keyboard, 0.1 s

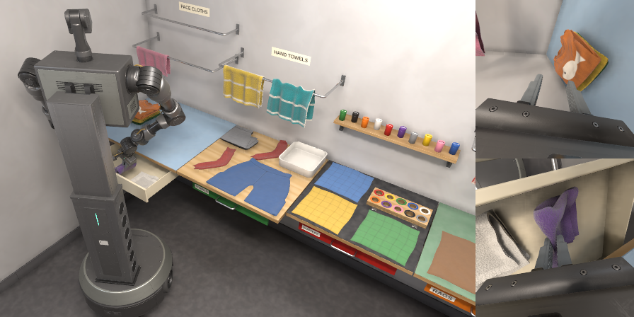R -624 1367 1746, -30 90 31, -74 -43 52, 10. L -655 1106 2097, 21 50 84, -17 86 -47, 45. Base. Camera 2112, 2 60 80, 100 -3 0

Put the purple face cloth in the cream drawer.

R> d5 f5 s4 k1 l2 x2
